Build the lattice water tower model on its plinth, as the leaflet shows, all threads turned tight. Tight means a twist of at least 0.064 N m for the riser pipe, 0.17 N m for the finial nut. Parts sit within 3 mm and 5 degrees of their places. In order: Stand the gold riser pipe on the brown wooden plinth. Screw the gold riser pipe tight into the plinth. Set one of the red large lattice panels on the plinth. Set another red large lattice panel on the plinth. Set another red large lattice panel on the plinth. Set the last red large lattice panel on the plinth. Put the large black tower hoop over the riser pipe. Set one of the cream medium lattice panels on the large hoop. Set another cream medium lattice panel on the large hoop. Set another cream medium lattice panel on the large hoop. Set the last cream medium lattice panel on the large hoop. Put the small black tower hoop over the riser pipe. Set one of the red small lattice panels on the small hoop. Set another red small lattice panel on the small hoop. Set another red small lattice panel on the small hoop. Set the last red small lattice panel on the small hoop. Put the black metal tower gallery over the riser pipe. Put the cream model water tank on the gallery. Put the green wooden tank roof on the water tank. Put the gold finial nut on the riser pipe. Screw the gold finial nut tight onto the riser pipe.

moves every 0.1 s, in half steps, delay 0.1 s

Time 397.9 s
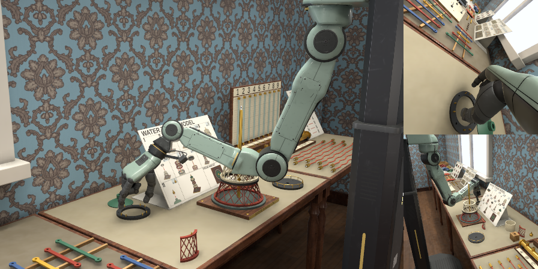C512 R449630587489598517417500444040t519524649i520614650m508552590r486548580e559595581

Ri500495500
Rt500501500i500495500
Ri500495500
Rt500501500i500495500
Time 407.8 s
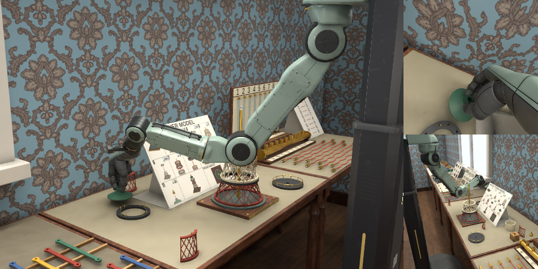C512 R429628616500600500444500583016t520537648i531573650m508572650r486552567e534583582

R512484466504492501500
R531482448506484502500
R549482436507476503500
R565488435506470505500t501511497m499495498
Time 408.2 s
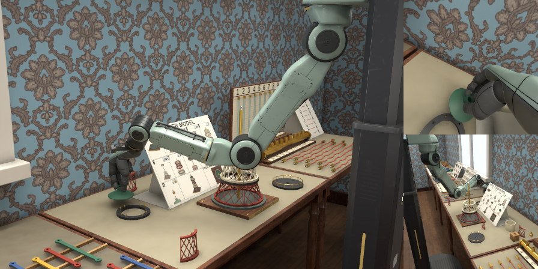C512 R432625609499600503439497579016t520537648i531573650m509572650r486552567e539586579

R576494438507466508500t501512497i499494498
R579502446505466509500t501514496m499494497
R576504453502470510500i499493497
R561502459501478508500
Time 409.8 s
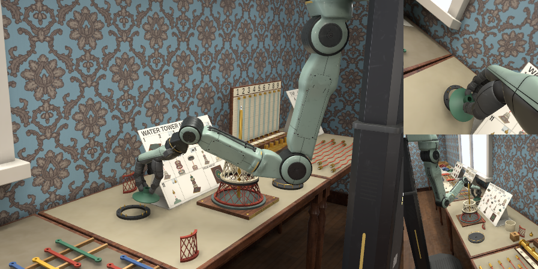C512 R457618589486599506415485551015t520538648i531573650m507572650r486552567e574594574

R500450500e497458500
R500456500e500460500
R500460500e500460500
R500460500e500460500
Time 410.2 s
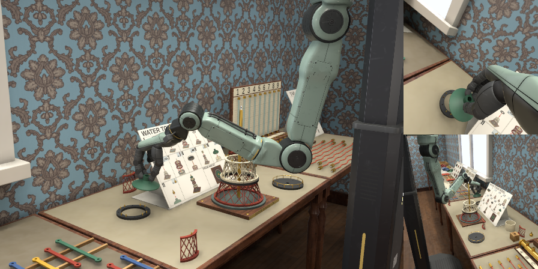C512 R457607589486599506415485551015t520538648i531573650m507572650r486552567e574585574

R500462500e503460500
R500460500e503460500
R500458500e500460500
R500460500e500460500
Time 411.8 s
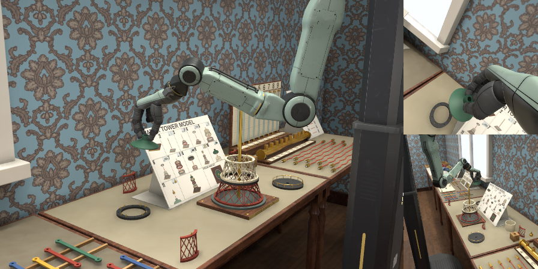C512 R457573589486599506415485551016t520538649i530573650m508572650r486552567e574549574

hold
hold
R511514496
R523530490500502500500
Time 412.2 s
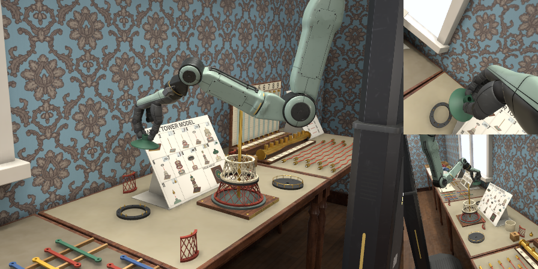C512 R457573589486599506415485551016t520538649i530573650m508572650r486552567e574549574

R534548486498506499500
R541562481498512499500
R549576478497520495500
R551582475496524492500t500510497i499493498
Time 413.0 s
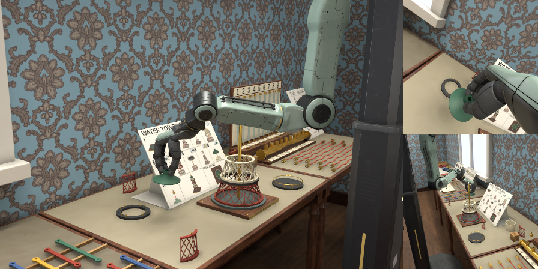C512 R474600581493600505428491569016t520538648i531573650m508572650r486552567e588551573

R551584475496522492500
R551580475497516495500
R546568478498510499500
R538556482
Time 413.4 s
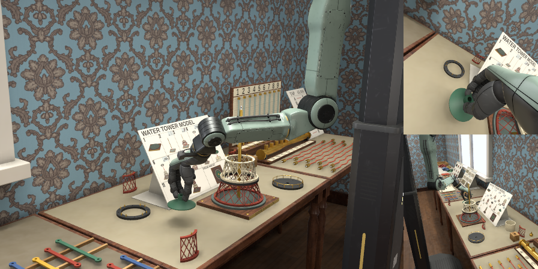C512 R488622574499600503443497582015t520538648i531573649m508571649r486552567e591551574

R524544489498500499500
R512532494
R504526498
R501522498t501511497i498493498m500496498
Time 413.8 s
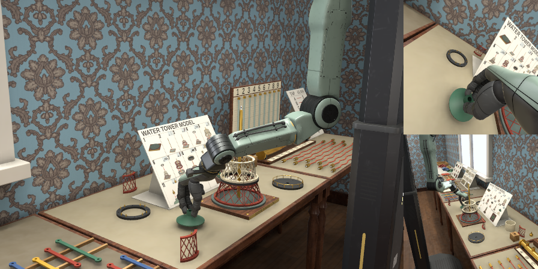C512 R494632571500600502445498583015t520538648i531573649m508571649r486552567e592551574

R500512500t501509498i499494499m501497499
hold
Ri499494498
hold
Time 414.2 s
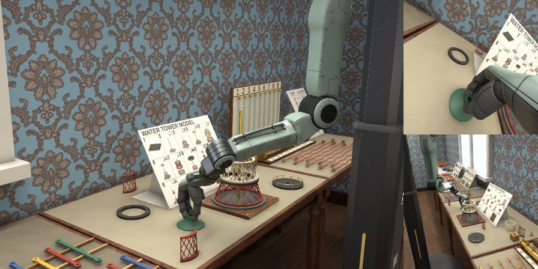C512 R494635571500600502445498583016t520538649i531573650m508572650r486552567e591551574

Rt501507498i499496498m500497499
Rt500502500i500499500m500499500
Rt500499500i500500501m500501500
Ri500501500
Rt500499500m500501500
Ri500501500m500501500
Rt500497500i500503500m500503500
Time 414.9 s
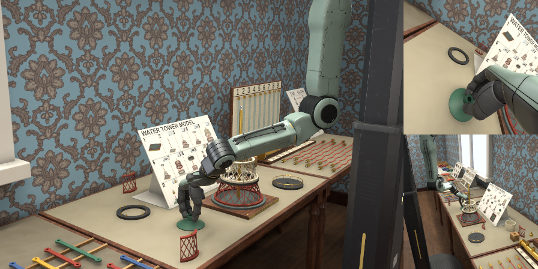C512 R494635571500600502445498583019t520535649i531575650m509574650r486552567e592551574

Rt500493500i500508500m500509500r500498504
Rt500491500i499510500m500512500r500498506
Rt500492500i499509500m500510500r500499506
Rt500496500r500499507
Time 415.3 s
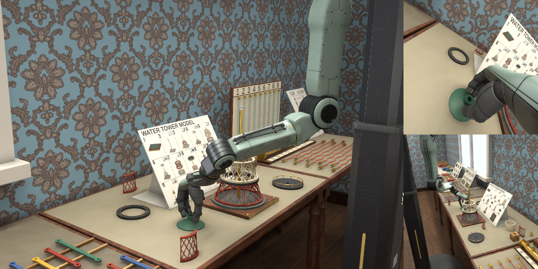C512 R494635571500600502445498583037t519528649i531584650m509584650r486550572e592551574

Rr500499506
Rr500498505
hold
hold
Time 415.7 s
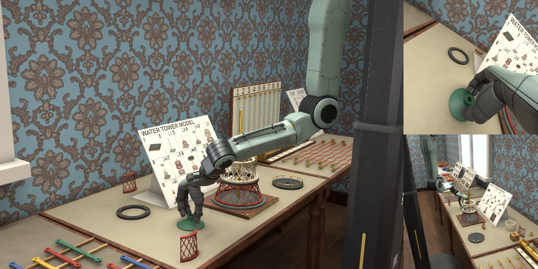C512 R494635571500600502445498583042t519525649i530587650m509587650r486548579e592551574

Rr500500501
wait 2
R500490500
R500478500
R500472500
R500470500
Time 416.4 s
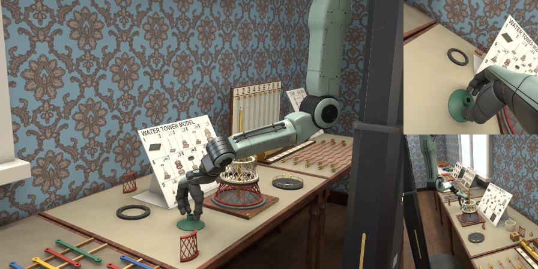C512 R494633571500600502445498583042t519525649i530587650m509587650r486548580e592551574

R500480500
hold
hold
hold
Rt500496501i499506501m499495497
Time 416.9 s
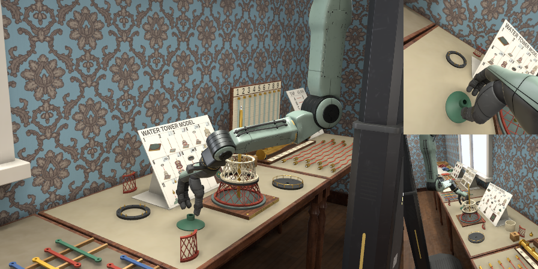C512 R494629571500600502445498583042t519525649i530587650m509587650r486548580e593551575

Rt500485502i497518502m498480485
Rt500473501i493529501m498471466
Rt500469498i493528498m500473449
Rt500476497i493519496m501486462
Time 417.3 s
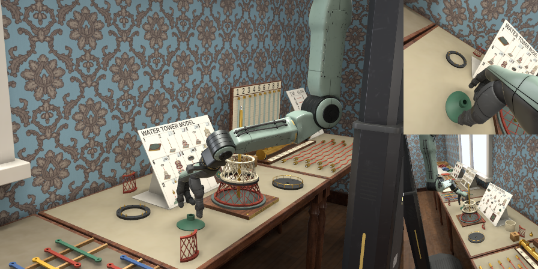C512 R494629571500600502445498583062t519505651i525612652m507560623r486548580e593551575

Ri497509497m501496478
Ri497504499m501500491
hold
Rm500500498
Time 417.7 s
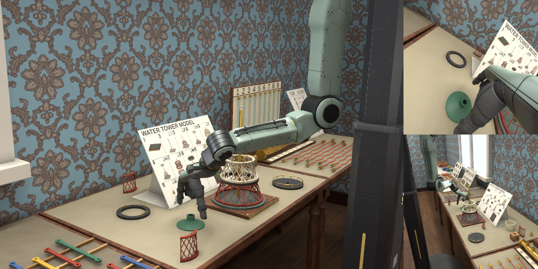C512 R494629571500600502445498583082t519487647i520624649m508553590r486548580e593551575

hold
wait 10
R485502506500496500500t500504501i500496501
R468504511501492498500t500510502i500489502
R451506517503490500500t500513502i500486502
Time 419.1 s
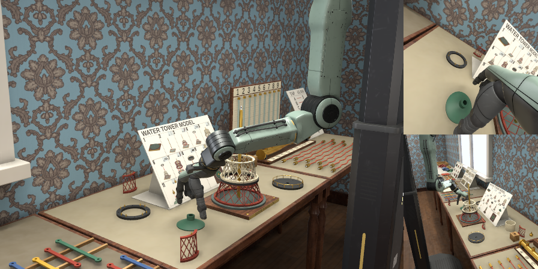C512 R493629572500600502444498583082t519488647i519624648m508552589r486548580e593551574

R437508524502486501500t500513501i500487501
R423506528500480500500t500511500i500489500
R417508533500476500500t500509499i500490497
R413512538500474500500t500508499i500490492
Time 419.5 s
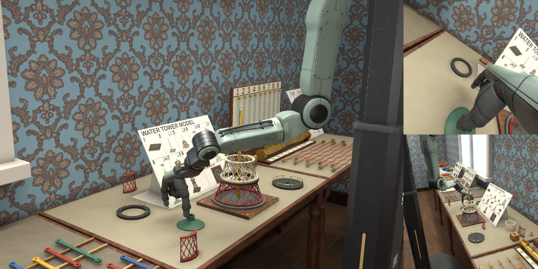C512 R479630577500600503435498576057t519504649i520607650m508552589r486548580e583550572

R417518539497472500500t500508494i501490487
R430522533497472500500t501510486i502491484
R443526529499476502500t502510482i502491489
R460522521499484502500t502508486i502491494
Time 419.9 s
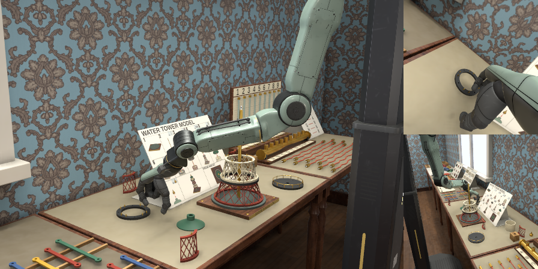C512 R461635585502600501420500560037t520516643i521592636m508552589r486548580e568548573

R475518516499490502500t501508493i501491499
R489510507499494502500t501509498i501495500
Rt499502500i500499499
R500498500t500505498i501493497m500500498r500500497
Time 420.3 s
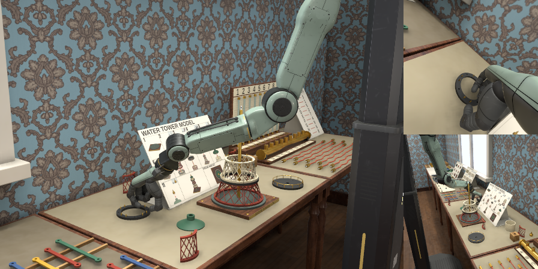C512 R455639588501600500415501553021t522527629i523582631m508552589r486548580e561546574

Rt500496500i500498500m501500500r501500500
Rt501499500m500500501r500500501
Rt500502501
hold
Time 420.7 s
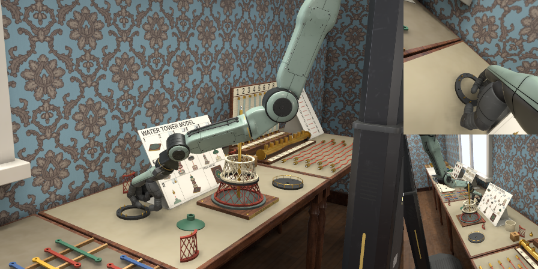C512 R455638588501600500415501553019t522527629i523579630m508552589r487548579e561546575

Ri500499500
Rt500502500i500501500
hold
Ri500501500
hold
R500502500
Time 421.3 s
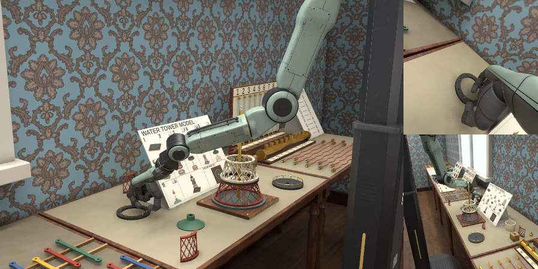C512 R455638588501600500415500553015t522532629i523580630m508552590r486548580e561546575

R500516500
R500528500499500502500
R500530500
R502528501
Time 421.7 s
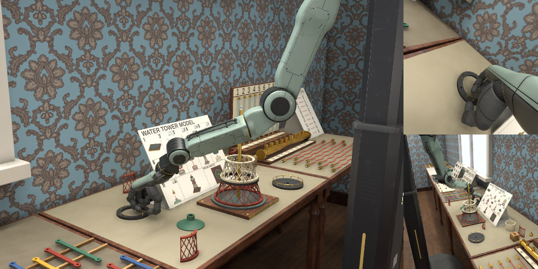C512 R455643588500600500415500553015t522533629i523580630m508552590r486548580e559546575

hold
R501504498
R503504500
R503504500500502500500
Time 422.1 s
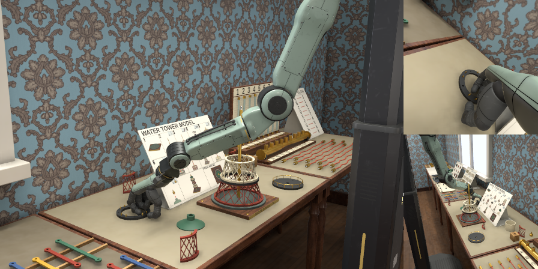C512 R455645588500600500415500553014t522533629i523580630m508552590r486548580e557545575

hold
R503504500500500500500
hold
Rt501501500i500499501
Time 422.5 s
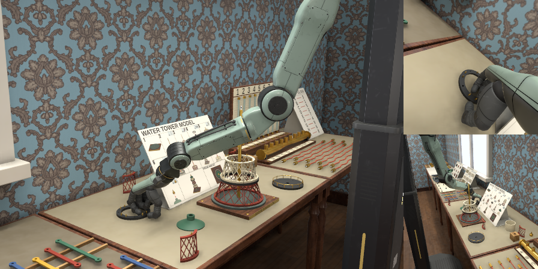C512 R455645588499600500415499553014t522533629i523580630m508552590r486548580e558545575

Rt500505500i500496501
hold
Ri500495501
Ri500495501
Rt500501500
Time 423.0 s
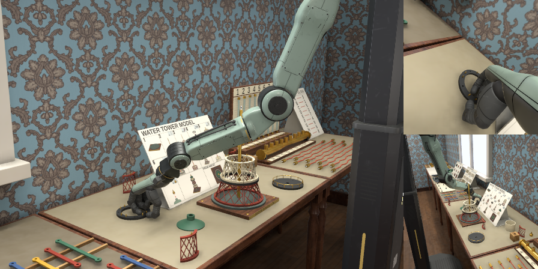C512 R454645588499600500415499553008t522537629i523576630m508552590r486548580e558545575

Rt500501500i500495500
Rt500502500i500495500
Rt500503500i500495500
R503504500t500504500i500501500
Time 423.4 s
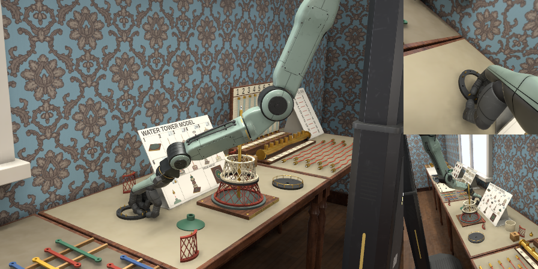C512 R455645588499600500415499553003t522539629i524571630m508552590r486548580e558545575

Rt501506497i501494497m500500498r500500498
Rt502513493i503487493m500499496r500500496
Rt503518489i504481489
Rm500500496r500500496
Rt502519490i503480489m500500496r500500497
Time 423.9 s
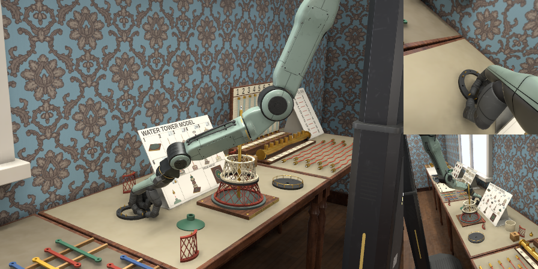C512 R455645589499600500415499553001t523541628i525570630m508552586r486548577e558545575

Rm500500496r500500497
Rm500500496r500501497
R502498501498500493500
R502492501494500488500t502520489m501500496r500501497
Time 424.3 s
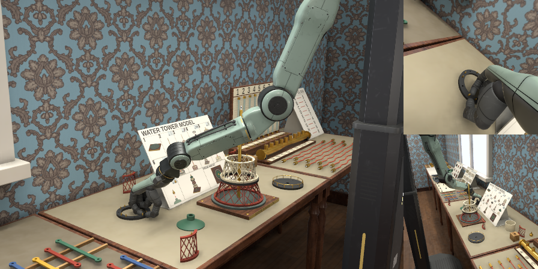C512 R455645588499600500415499553001t523541629i525569630m508552581r486549573e558545575

R499486502492500488500
R497482503492500488500m500501497r500501497
R497482503491498485500
R496482502491498485500
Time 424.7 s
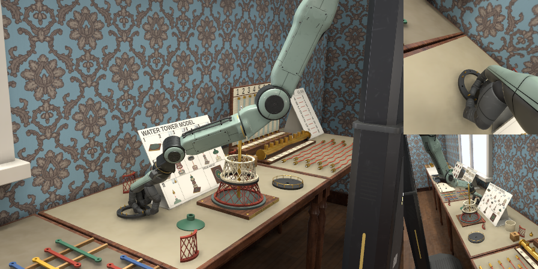C512 R455643589508600495416510553001t522541629i525569631m509552577r486550570e555544576

R495484503491498485500m500501499r500501499
R496484505491498485500
R496484505493498487500
R496486505493498487500
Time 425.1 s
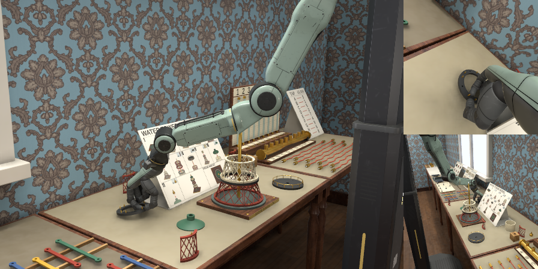C512 R455639589519597488417522551001t522541629i525569631m508554576r486551568e550542578

R499484504491496485500
R500486503491496485500
R500486503493498487500
R507486501493496487500
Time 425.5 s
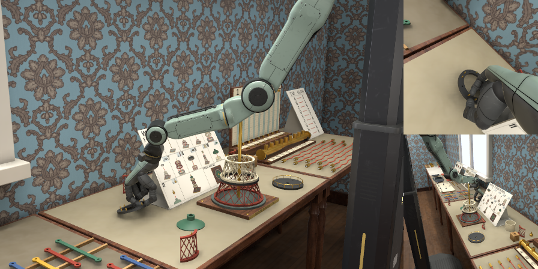C512 R455636590530594483418534547001t522541629i525569631m508554576r486551568e544539580

R519488495493494489500
R529492490496496492500
R537496483497498495500
R541498481
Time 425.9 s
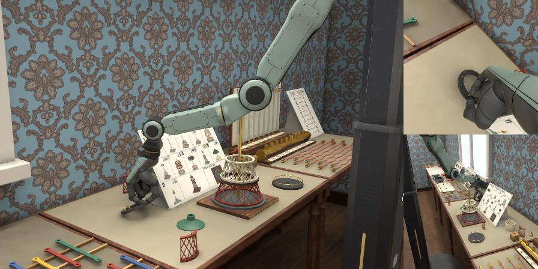C512 R459633588538590480420543543001t522541629i525569631m508554576r486551568e544539580

R542498480
R542500477
R542500477
R542500480
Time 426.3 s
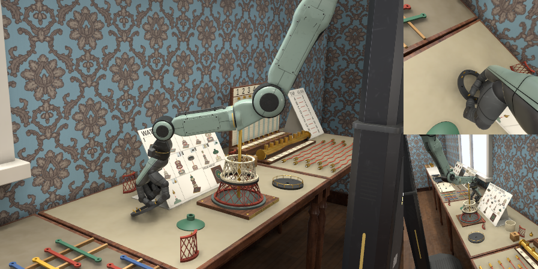C512 R468633584538590479420543542001t522541629i525569631m508554576r486551568e554544578

R542500480
R540500479500498500500
R542500480
R543500481498498499500
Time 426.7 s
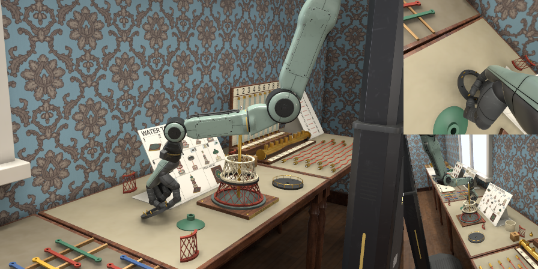C512 R477633579538590480420543542001t522541629i525569631m508554576r486551568e565547576

R543500481498496499500
R542500483501494498500
R537500486501492498500
R530500491498492499500
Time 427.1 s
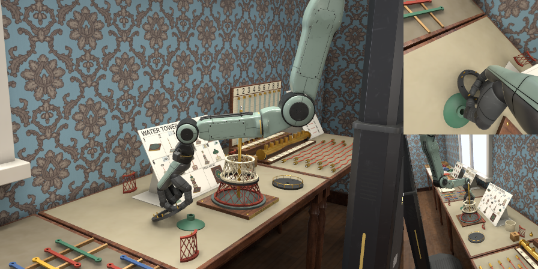C512 R487633575539590481419543540001t522541629i525569631m508554576r486551568e575549575

R517500495
hold
hold
R500502500500500503500
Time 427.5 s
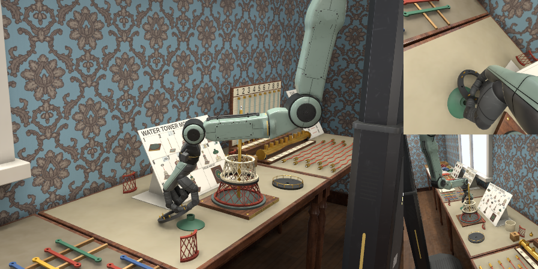C512 R491633574540590482418543536001t522541629i525569631m508554576r486551568e579550574

R500504500502500507500
R501504498502500507500
R498504499502500507500
R501506498502500507500
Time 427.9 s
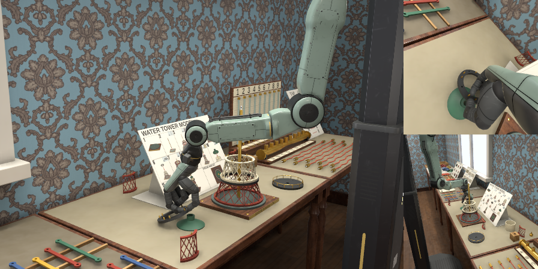C512 R491634574536592483416540537001t522541629i525569631m508554576r486551568e581550574

R501506498502500507500
R503504500502500507500
R503504500503500505500
R504504498503500505500
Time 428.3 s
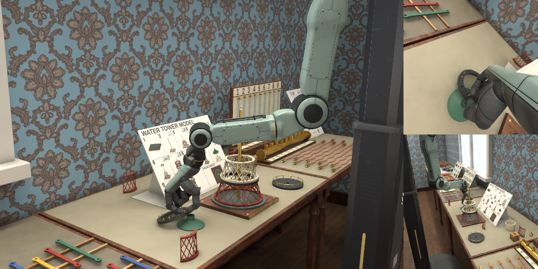C512 R491636573531594485414534538001t522541629i525569631m508554576r486551568e584551574

R504504498501500506500
R503502500500500503500
R500502500
hold
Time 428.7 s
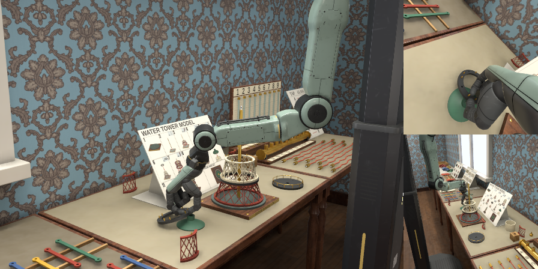C512 R491636573528595487413531538001t522541629i525569631m508554576r486551568e587551574

hold
R500500500
hold
hold
hold
Rt504520489i504481487
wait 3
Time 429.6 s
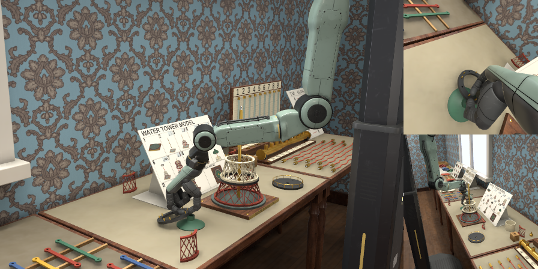C512 R491636573528595487413531538002t522541629i524569631m508554576r486551568e587551574

Rt503514493i503486491
Rt501504498i501496498
Rt500499500i500501500
hold
Rt500499500i500501500
Rt500499500i500501500
Rt500496500i499504500
Rt500492500i498509499m500499504r500499504
Rt501490501i499510499m500500507r500499506
Rt500495500m500500507r500499506
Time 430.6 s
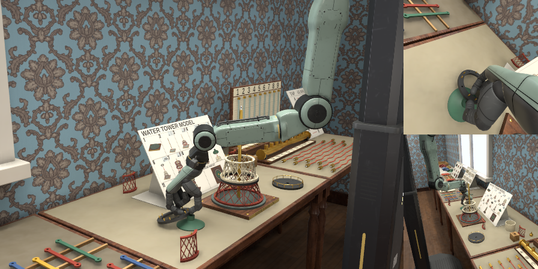C512 R491636573528595487413531538010t522535629i524575631m508553577r486551569e587551574

Rm500500507r500499506
Rt500501499m500499506r500499505
Rm500499505r500499505
hold
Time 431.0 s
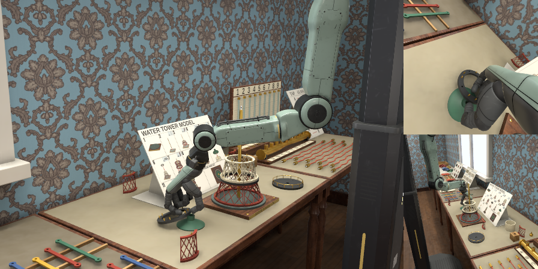C512 R491636573528595487413531538018t522530629i523582630m508553586r486549577e587551574

hold
R500490500m500500501
R500478500
R500470500
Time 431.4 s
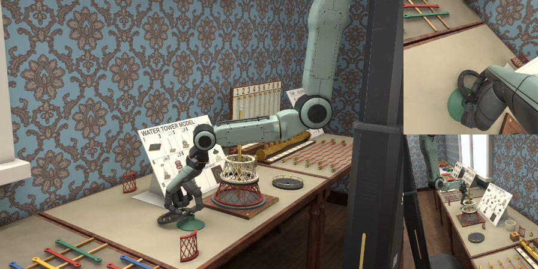C512 R491635573528595487413531538017t522531628i523582630m508552589r486549580e587551574

R500468500
R497472500
R492480501
R475490503
